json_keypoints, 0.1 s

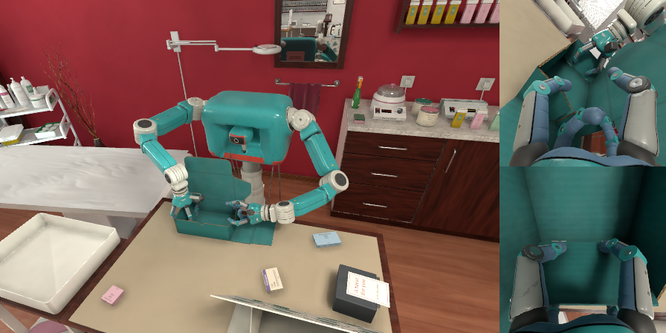R 502 -121 43, -2 1 -100, 77 -63 -2, 66, tips 0 -40 123, 40 0 124, 0 39 123, -39 0 124. L 481 86 86, 11 -97 -21, 3 -20 98, 24, tips 0 54 123, 30 0 121, 0 17 79, -36 0 123. Base. Camera 1163 422 817, -78 -29 -56, -32 95 -4
{"right": {"points": [504.1, -121.8, 163.4, 469.0, -93.7, 44.1, 535.4, -148.0, 42.7], "thumb": [0.0, -39.8, 122.6], "index": [40.4, 0.0, 123.6], "middle": [0.0, 39.3, 123.0], "ring": [-38.8, 0.0, 123.7]}, "left": {"points": [467.9, 202.7, 110.9, 481.8, 81.6, 107.5, 480.7, 90.5, 64.9], "thumb": [0.0, 54.1, 123.3], "index": [30.0, 0.0, 121.3], "middle": [0.0, 17.1, 79.1], "ring": [-35.6, 0.0, 123.0]}, "base": [0.0, 0.0, 0.000]}

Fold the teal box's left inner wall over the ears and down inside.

{"right": {"points": [504.9, -121.6, 162.8, 471.5, -95.1, 43.5, 534.4, -146.5, 42.1], "thumb": [0.0, -36.8, 123.6], "index": [39.7, 0.0, 123.6], "middle": [0.0, 35.5, 123.0], "ring": [-33.9, 0.0, 123.5]}, "left": {"points": [466.3, 202.5, 102.1, 480.0, 81.4, 97.6, 478.8, 90.7, 55.2], "thumb": [0.0, 53.4, 123.3], "index": [27.8, 0.0, 120.9], "middle": [0.0, 17.7, 79.5], "ring": [-36.0, 0.0, 123.2]}, "base": [0.0, 0.0, 0.001]}
